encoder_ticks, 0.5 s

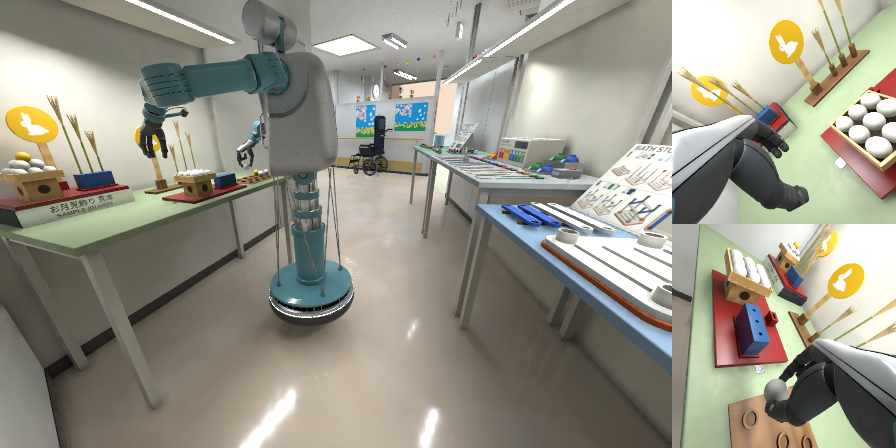R joints -6 52 -8 134 36 -65 19, 370 -270 850, -1 -1 -100, 93 36 -1, 18, tips 15 25 124, 16 70 125, 6 44 63. L joints 78 51 -76 109 55 -63 41, 536 187 953, 0 -1 -100, -94 35 0, 56, tips 15 -11 124, 21 -82 125, 4 -82 125. Torso joints 307. Base. Camera -155 1148 1036, 1 -93 -37, -100 -1 -1
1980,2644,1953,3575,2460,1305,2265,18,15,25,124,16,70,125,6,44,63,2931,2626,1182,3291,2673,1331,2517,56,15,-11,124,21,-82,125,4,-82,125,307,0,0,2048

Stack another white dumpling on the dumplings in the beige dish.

2280,2444,1712,3528,2384,1108,2266,2,16,35,122,17,60,123,6,44,63,2930,2626,1182,3290,2673,1333,2517,56,15,-10,124,21,-82,125,5,-82,125,307,0,0,2048
